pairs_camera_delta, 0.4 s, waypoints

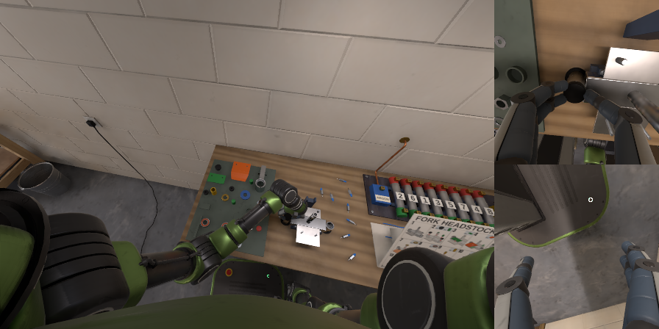R 206 710 958, 3 46 88, 37 -83 42, 126, tips 0 -75 146, 12 74 147, -12 74 147. L 189 234 845, -4 55 83, 98 19 -8, 23, tips 0 19 144, 12 -20 146, -12 -21 146. Base. Camera 1727, 0 -54 -84

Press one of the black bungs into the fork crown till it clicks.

R: position x=+0 y=+1 z=-1 rotation rx=+0.0 ry=+0.0 rz=+0.0 thumb thumb_x=+0 thumb_y=+0 thumb_z=+0 | L: position x=-2 y=+10 z=+11 rotation rx=+0.0 ry=-0.1 rz=+0.1 grip=-15 thumb thumb_x=+0 thumb_y=-35 thumb_z=-21 index index_x=+0 index_y=+29 index_z=-13 middle middle_x=+0 middle_y=+29 middle_z=-13
